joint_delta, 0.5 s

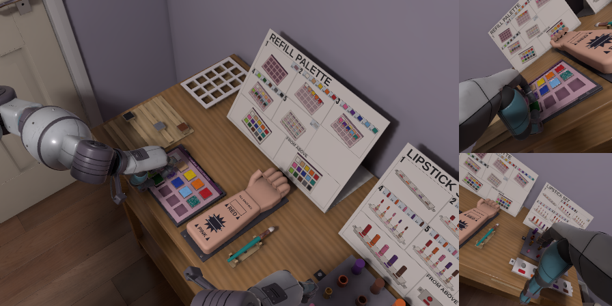R joints 90 63 -27 132 -115 101 -130, 626 -298 181, 0 0 -100, 100 0 0, 119, tips 21 -14 152, 30 130 154, 6 130 155. L joints 87 55 -54 140 31 -99 68, 623 193 17, 13 10 -99, -99 -8 -13, 11, tips 24 -36 133, 27 -78 135, 9 -55 81. Torso joints 269. Camera 402 -493 1083, 33 49 -81, 83 -55 0

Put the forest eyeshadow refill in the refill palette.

L498494496506494492505489t500497499i500502499m500501501
